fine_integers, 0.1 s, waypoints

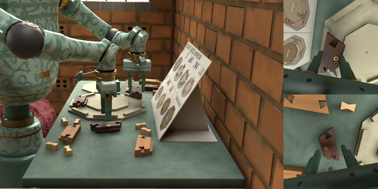R 428 -42 882, 0 0 -100, -65 76 1, 54. L 424 234 897, 0 0 -100, -92 -40 0, 42. Base. Camera 936 -998 1284, -35 89 -29, 93 37 2
42797,-4225,88247,10810,-29465,-95,5363,42377,23405,89710,-26282,17160,69,4163,0,0,0

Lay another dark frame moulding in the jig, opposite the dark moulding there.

42584,-5517,88268,10809,-29466,-95,5363,42814,22116,89730,-26237,17305,33,117,93,212,191
